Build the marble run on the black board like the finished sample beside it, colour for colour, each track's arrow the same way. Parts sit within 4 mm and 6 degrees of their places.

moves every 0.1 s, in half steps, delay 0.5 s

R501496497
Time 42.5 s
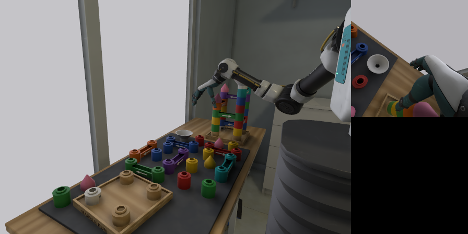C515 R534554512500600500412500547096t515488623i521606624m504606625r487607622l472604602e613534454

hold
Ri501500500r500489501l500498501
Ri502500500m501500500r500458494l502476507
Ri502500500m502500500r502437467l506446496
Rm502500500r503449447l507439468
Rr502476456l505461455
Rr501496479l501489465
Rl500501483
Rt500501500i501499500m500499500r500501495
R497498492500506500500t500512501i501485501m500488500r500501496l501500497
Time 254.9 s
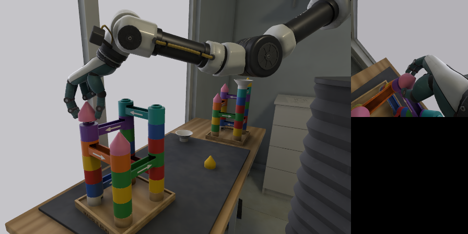C515 R443532373500600499401500515037t515521624i524573625m506573625r490543556l478542551e546495383

hold
hold
Rt501514497i498493499m500492498
Rt500505499i499498499m500497499
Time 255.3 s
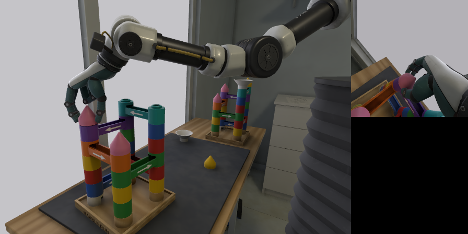C515 R443534373500600499401500515037t515521624i524573625m506573625r490543556l478542551e546496383

Rt500499500i500501500m500501500
Rt500497500i501503500m500503500
Rt500496500i501505500m500505500
Rt500491500i500509500m500509500r500498503l501498502
Ri500506500m500507500r500499503l500499502
Rt500495500m500504500r500498507l501498505
Rr500500504l500499504
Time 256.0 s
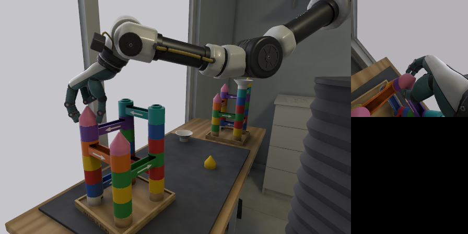C515 R443534373500600499401500515040t515519624i524574625m506574625r490543556l478542551e546496383

Rr500500504
Rr500500502l500500502
Rr500500502
Rr500500502l501500502
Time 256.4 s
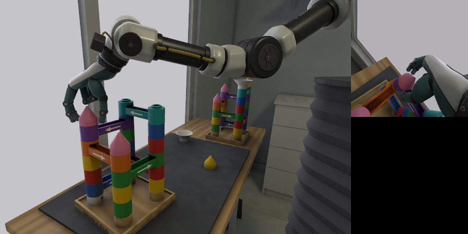C515 R443534373500600499401500515056t515511624i524582625m506583625r490542559l478541553e546496383

hold
R502494499r500499501
R503478498r500499501l500500501
R504458499
R507434500
R512422504
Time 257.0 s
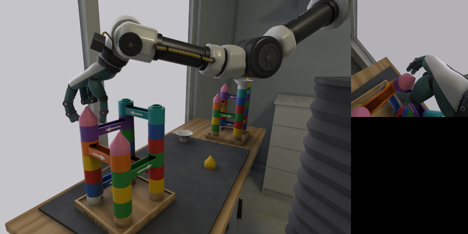C515 R443534373500600499401500515057t515511624i524582625m506583625r490541565l479539558e546496383

R536426515
R564444532
R590468546
R601484555
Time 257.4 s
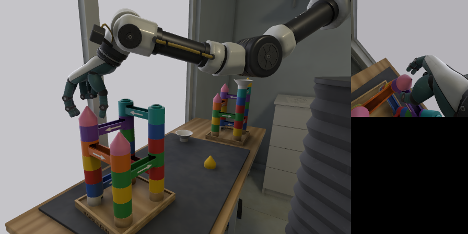C515 R443529373499600499401500515057t515511624i524582625m506583625r490540566l478539559e546496383

R605504558
R603518559
R601530558
R598538558
